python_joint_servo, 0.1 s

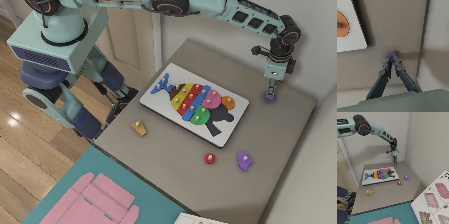R joints 0 76 29 48 -38 54 34, 735 126 789, 16 -2 -99, 12 99 0, 10. Torso joints 368. Base. Camera 563 -558 1634, -16 49 -86, 95 31 0
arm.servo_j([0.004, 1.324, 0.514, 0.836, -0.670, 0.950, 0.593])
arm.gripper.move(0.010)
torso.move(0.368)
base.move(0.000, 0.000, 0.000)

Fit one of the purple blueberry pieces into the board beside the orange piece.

arm.servo_j([0.019, 1.253, 0.513, 0.894, -0.654, 0.968, 0.614])
arm.gripper.move(0.000)
